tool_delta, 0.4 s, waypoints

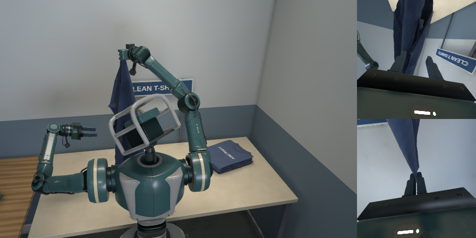R -265 352 1378, -55 17 82, -83 -1 -56, 5. L -446 794 1338, 90 24 37, -37 -1 93, 52. Base. Camera 2045, 2 46 89, 100 -3 0

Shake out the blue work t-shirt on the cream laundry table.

R500500500500500500499 L479490520505496501500 B500500500
